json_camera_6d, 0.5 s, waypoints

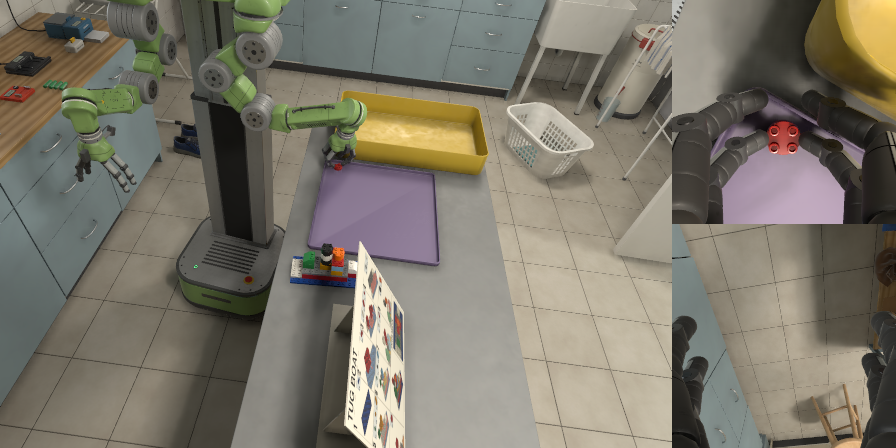R -683 -133 1364, -8 69 71, 97 22 -11, 126, tips 18 -74 147, 18 74 147, -18 74 147, -18 -74 147. L 2 -230 1648, -19 47 86, 92 -22 32, 24, tips 18 20 147, 18 -20 147, -18 -20 147, -18 21 146. Base. Camera 1044, 8 -70 -71
{"right": {"position": [-0.683, -0.133, 1.364], "rotation": [0.236, -0.684, 0.691, 0.968, 0.225, -0.108], "gripper": 0.126, "thumb": [0.018, -0.074, 0.147], "index": [0.018, 0.074, 0.147], "middle": [-0.018, 0.074, 0.147], "ring": [-0.018, -0.074, 0.147]}, "left": {"position": [0.002, -0.230, 1.648], "rotation": [-0.337, -0.858, 0.388, 0.922, -0.217, 0.320], "gripper": 0.024, "thumb": [0.018, 0.020, 0.147], "index": [0.018, -0.020, 0.147], "middle": [-0.018, -0.020, 0.147], "ring": [-0.018, 0.021, 0.146]}, "base": [0.000, 0.000, 0.000]}

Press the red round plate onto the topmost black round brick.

{"right": {"position": [-0.682, -0.132, 1.364], "rotation": [0.236, -0.685, 0.689, 0.968, 0.224, -0.109], "gripper": 0.126, "thumb": [0.018, -0.074, 0.147], "index": [0.018, 0.074, 0.147], "middle": [-0.018, 0.074, 0.147], "ring": [-0.018, -0.074, 0.147]}, "left": {"position": [0.001, -0.229, 1.650], "rotation": [-0.331, -0.860, 0.388, 0.925, -0.213, 0.316], "gripper": 0.015, "thumb": [0.018, 0.016, 0.146], "index": [0.018, -0.016, 0.146], "middle": [-0.018, -0.015, 0.147], "ring": [-0.018, 0.018, 0.145]}, "base": [0.000, 0.000, 0.000]}
